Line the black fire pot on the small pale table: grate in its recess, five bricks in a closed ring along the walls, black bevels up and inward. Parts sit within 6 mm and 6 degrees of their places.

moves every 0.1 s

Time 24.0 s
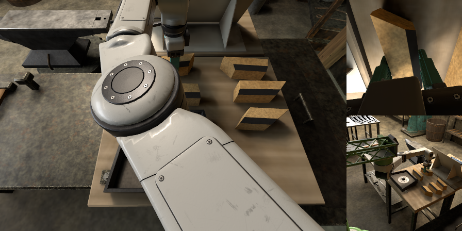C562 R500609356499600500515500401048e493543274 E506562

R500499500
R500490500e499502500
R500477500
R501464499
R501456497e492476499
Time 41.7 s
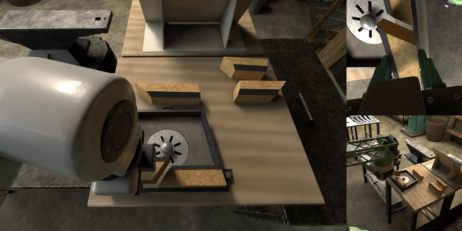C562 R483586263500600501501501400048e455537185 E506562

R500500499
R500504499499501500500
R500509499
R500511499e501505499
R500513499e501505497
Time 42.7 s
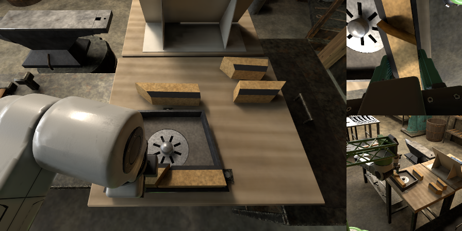C562 R483599262500600500500500400048e456543184 E506562

R501510499e501505498
R501509499
R501506499
R501503499
R500501499
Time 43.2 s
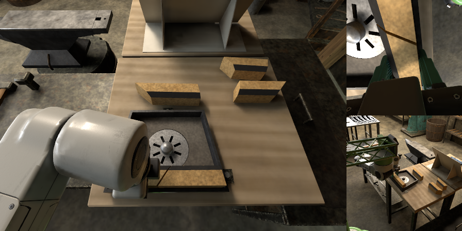C562 R483604262500600501500501400048e457546184 E506562

hold
hold
R500498500500500500500
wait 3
R500500500500500500513
hold
hold
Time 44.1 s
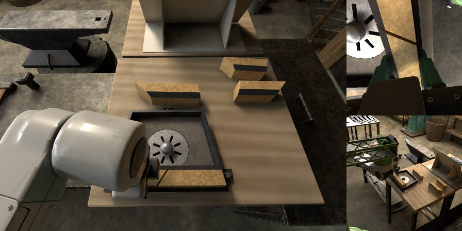C562 R483604262500600501501501400048e457546183 E506562

R500500499
hold
hold
hold
R500500500500501501500
hold
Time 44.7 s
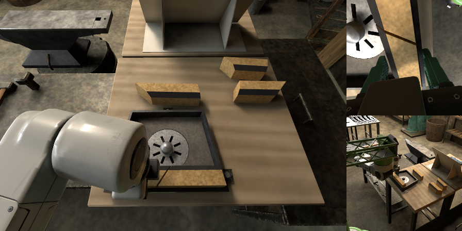C562 R483604262500600501500501400061e457546183 E506562

R501500500500500500500
hold
R500499500
R500490500
R501479501500500500507
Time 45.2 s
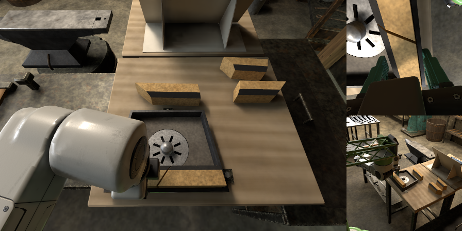C562 R483601262500600501500501400061e457546183 E506562

R507469508
R516465517
R525473528499501500500
R532487536e496490555
R536496539500501500500
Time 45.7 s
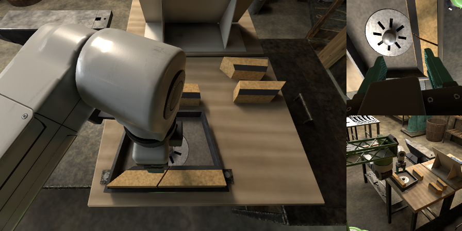C562 R493589273500600500499500400068e454538201 E506562

R537499539
R536500540500501500500
R536500541
R536499540501501500500
R537499540
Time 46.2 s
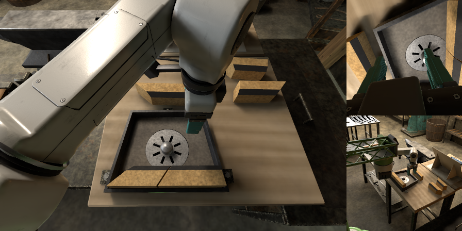C562 R514589297500600500497500400068e460539232 E506562

R537500540501501499500
R536500540500502499500
R536500540
R536500540
R536499540501501500500
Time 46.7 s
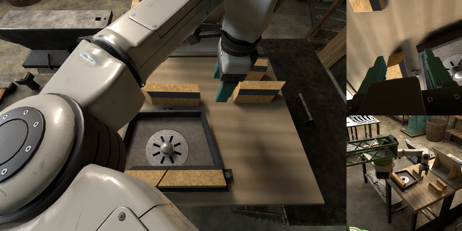C562 R532589316500600499496499400068e475539258 E506562

R536499540
R536499540501501500500
R536500540501501500500e539492534
R536499540501501500500
R536499539
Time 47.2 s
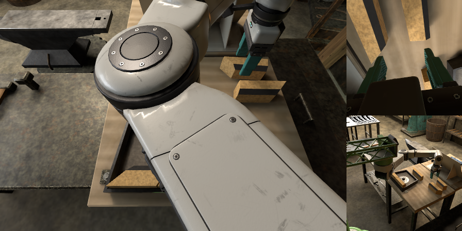C562 R551589338500600499494499400068e496536278 E506562

R533504537501501500500
R530509534
R521515525501501500500
R511520514
R503516506
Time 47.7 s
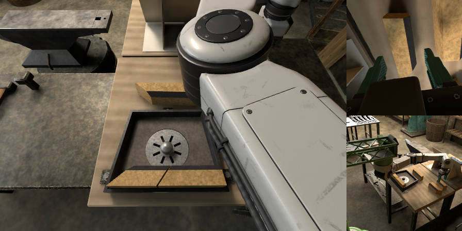C562 R565596353500600499492499400068e515537287 E506562

hold
hold
hold
R500508500500501500500
R500517500
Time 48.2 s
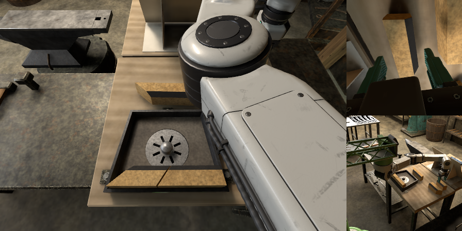C562 R565598353500600500492500400068e516539287 E506562

R500521500e502508499
R500520500e502507499
R500517500
R500514499
R500507499
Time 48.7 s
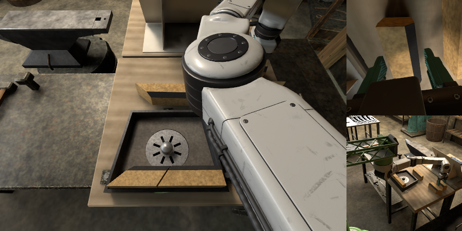C562 R565609353500600500492500400068e517544287 E506562

R499502500
hold
R500499500500500500460
R500499500500500500460
R500499500500500500460
hold
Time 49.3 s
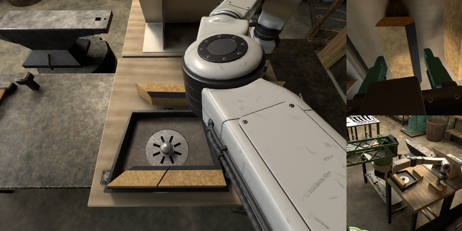C562 R564609353500600500492500400066e517544287 E506562

R500500500500500500460
R500500500500500500460
R500500500500500500460
R500500500500500500490
R500500500500500500490
R500500500501500500490
hold
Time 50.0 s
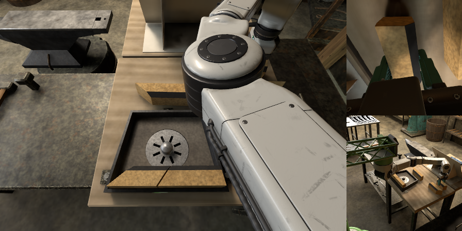C562 R564609353500600500492500400048e517544287 E506562

hold
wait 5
R501488500
R500474500
R500457499500500500500
R498448497500501500500e493471502
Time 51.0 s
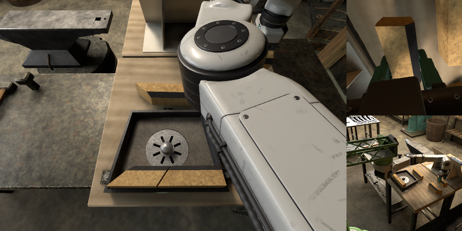C562 R564597353500600500491500400047e515540287 E506562

R494450490500505500500
R488460482500509500500
R483476474499514500500
R479487468499518500500
R476494466500519500500
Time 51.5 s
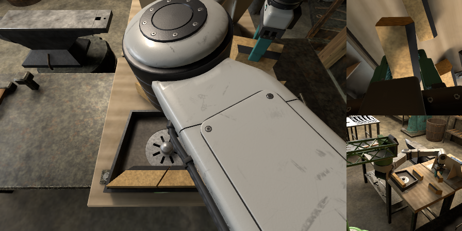C562 R556582341500600500468500405047e503532282 E506562

R476497465500519500500e464501478
R477498465499519500500e467505477
R476498464499519500500
R476499465499519500500
R476498465500519500500
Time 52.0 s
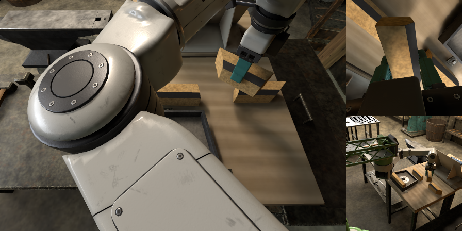C562 R545583324500600500440500420047e485535269 E506562

R477498465500519500500
R477498464499518500500e475511471
R477498465499519500500e476510470
R477498465500519500500e476504468
R476498465499519500500e476500466
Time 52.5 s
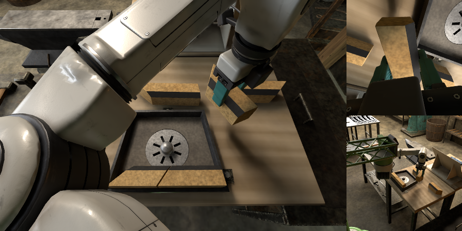C562 R531582303499600500415500448047e471539253 E506562

R477498465499519500500
R477500465499518500500
R478502466500518500500
R481506473500516500500e485496467
R487509481499513500500e489497475
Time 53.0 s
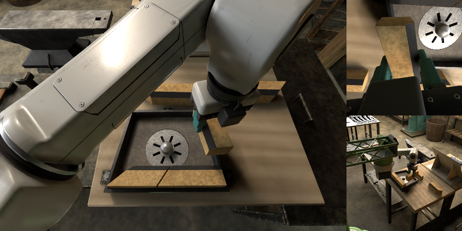C562 R521584288499600500403500476047e461540234 E506562

R493506490499507500500e495499487
R498501496e498501495
Re500499500
hold
R500498500
R500501500501501501500
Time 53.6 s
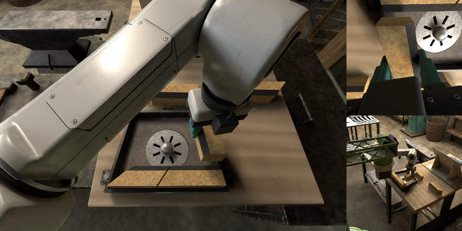C562 R519587285499600500402499482047e460540230 E506562

R500504499
R500508499
R499511499
R500513500
R501513500
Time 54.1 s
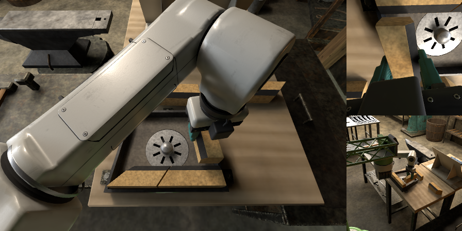C562 R519593285499600501402499483047e460544229 E506562

R500513499
R500513499
R501513499
R501512499
R500510498
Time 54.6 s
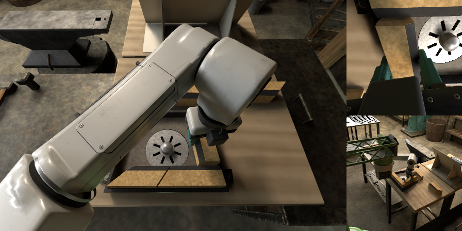C562 R519601285498600501402499483047e461549228 E506562

R501508498
R501505499
R500503500
hold
hold
R500498500500500500500
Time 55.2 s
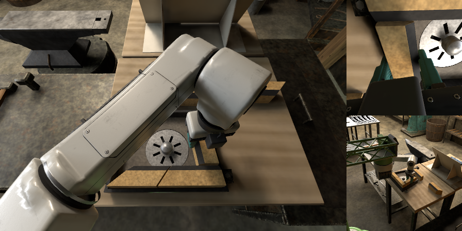C562 R519604284498600500402498482047e461550228 E506562

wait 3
R500500500500500500513
R500502500
R500503500
R500503500500500499500
hold
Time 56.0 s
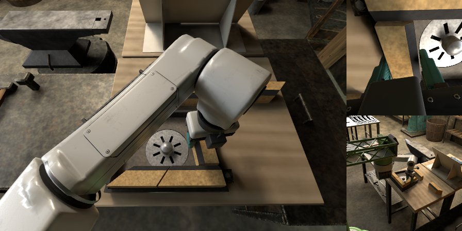C562 R519604284498600500402498482051e461550228 E506562

hold
hold
hold
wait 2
R501487500
R502475501500499500508
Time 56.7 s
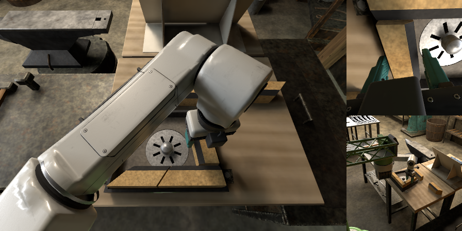C562 R520601285499600501402499482060e461550228 E506562

R506469504500494500500e500479514
R511471509500488500500e501469521
R518477515500484500500e507475529
R523485520500481500500e512488533
R526493522500480500500
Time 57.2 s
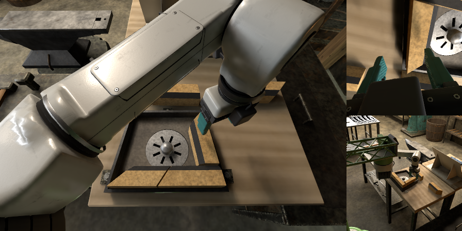C562 R528589292499600500410499457068e463539240 E506562

R526498523501481500500
R527500523501481500500
R527500523501481500500
R527500523500481499500
R526500523500481499500
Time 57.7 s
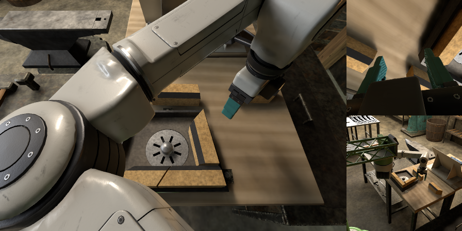C562 R542589304499600499431499428068e474540257 E506562

R526500523501481500500
R527499523501481500500e524497526
R527499523501481499500e524496524
R526499523501481500500
R527500523501481500500
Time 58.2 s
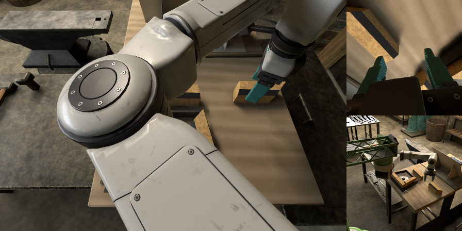C562 R555589316499600500457499410068e487540271 E506562

R527501523500481499500
R526505522500480499500
R524509520501481500500
R518516515501483500500
R511520510501486500500
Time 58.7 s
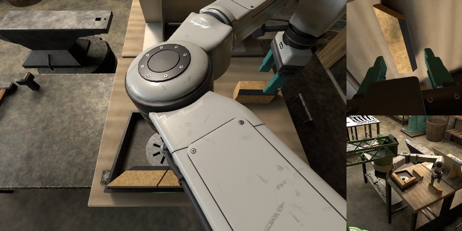C562 R568595327500600499494499400068e501542280 E506562

R505514505501492500500
hold
R500500500
hold
R500501499
R500508500500500499500
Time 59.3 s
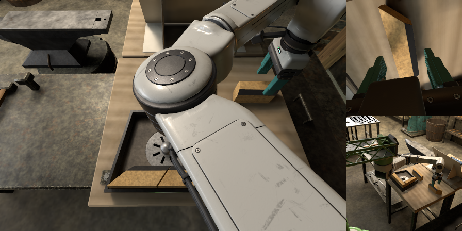C562 R569597328500600500498500400068e502545280 E506562

R500516500e499506498
R500520500
R499520500
R499518500
R500513500
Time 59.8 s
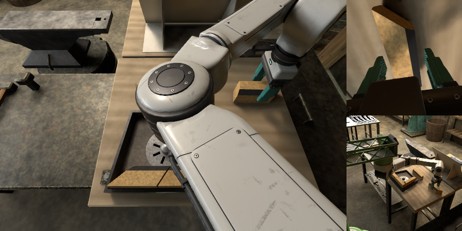C562 R569607328500600500498500400068e503549279 E506562

R500506500
R500502500
hold
R500499500500500500460
R500499500500500500460
R500499500500500500460
hold
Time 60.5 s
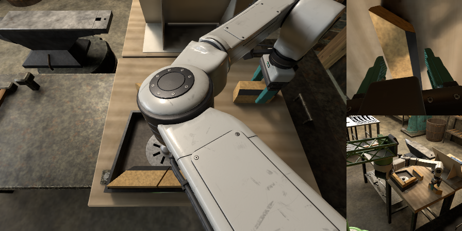C562 R569609328500600500498500400068e503550279 E506562

hold
R500500500500500500460
R500500500500500500460
R500500499500500500490
R500500499500500500490
R500500499500500500490
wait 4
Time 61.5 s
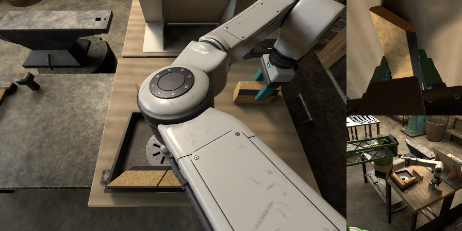C562 R569609328500600500498500400048e503550279 E506562

R500487500
R500472499
R499455499
R496445498e494472503
R482448493e483471496
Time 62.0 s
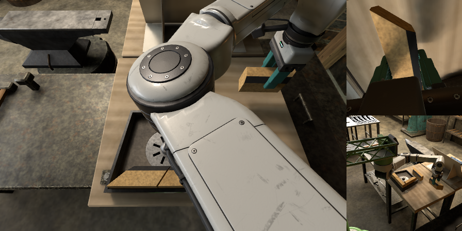C562 R567590327501600500498500400047e501543280 E506562

R467460487e470479485
R454479482e463492476
R449491480e459498469
R446497478499499500500e459496465
R446498478e460493462
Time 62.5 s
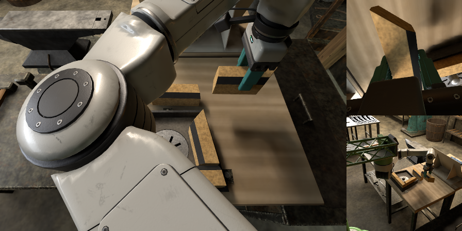C562 R542583317501600500499500400047e482538266 E506562

R446498479e465502461
R446498479e469509459
R446498479499499501500e472507458
R446498479e473501456
R449499479e477500458
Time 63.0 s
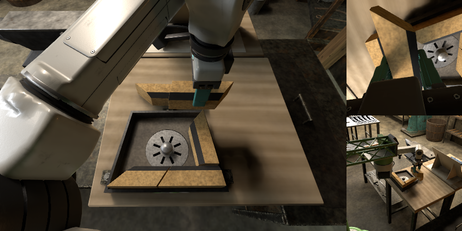C562 R513583306500600499500499400047e466540244 E506562

R453500481500499500500e481499461
R464505486e486495469
R476510490e492499479
R488507495e496500489
hold
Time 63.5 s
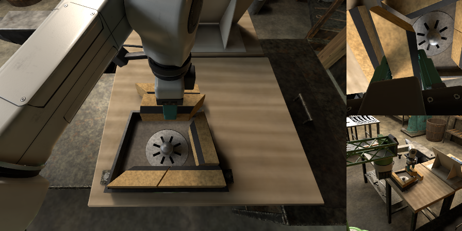C562 R499587300500600499501499400047e459539230 E506562

hold
hold
R501500499499500500500
R501504499498500501500
R501508500
R500511500
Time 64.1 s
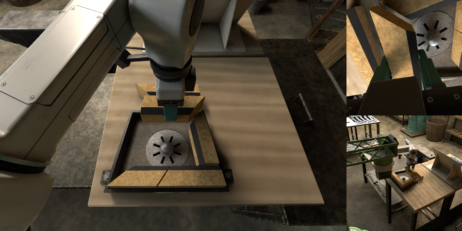C562 R499589300499600497500497400047e460540231 E506562

R500512499
R500513499
R500513500
R501514500
R501513500
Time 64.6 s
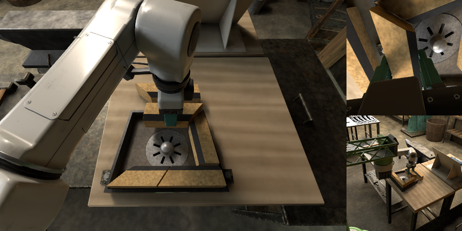C562 R499598300499600497501497400047e460545230 E506562

R502511500
R502509499
R501508500
R500505500
R500503500e500499500
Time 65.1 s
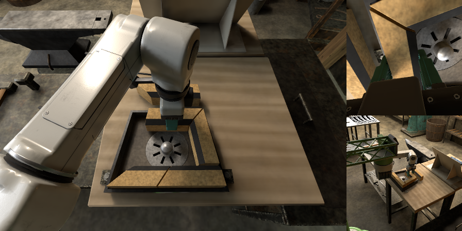C562 R500604300499600497501497400047e461549229 E506562

Re500499500
hold
hold
R500498500500500500500
hold
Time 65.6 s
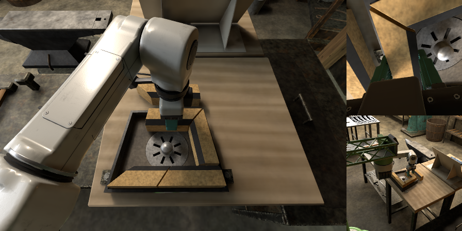C562 R500604300500600497501497400047e461549230 E506562

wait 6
R500500500500500500513
R501501499
R501502499
hold
hold
hold
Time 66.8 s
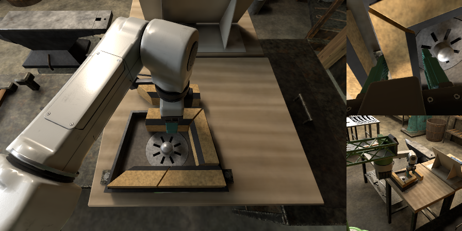C562 R500605300500600497501497400060e461549230 E506562

hold
hold
R500490500
R500478502500500500507
R500469510
R499466520501500500500
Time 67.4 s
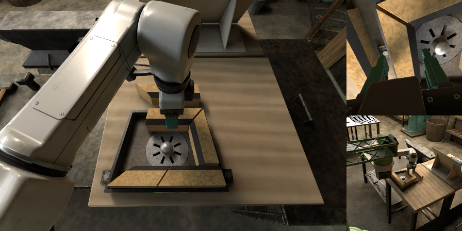C562 R500597302500600497501497400060e461545232 E506562

R499474533502501500500
R498487543e513486534
R499501544501501500500e515492533
R499510538
R499517525502501501500
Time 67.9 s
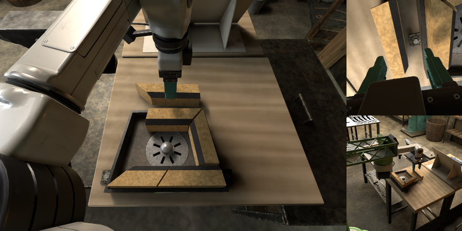C562 R499592322500600499499499400067e467540247 E506562

R499520513
R499514505
hold
hold
hold
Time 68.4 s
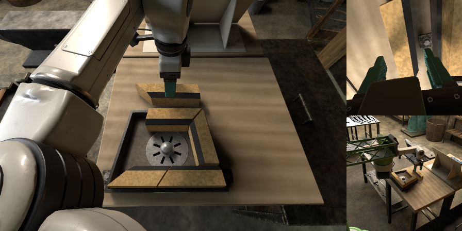C562 R499597326499600500498500400067e469542249 E506562

R500508500500500499500
R500516500
R500521499
R500520499
R500518500
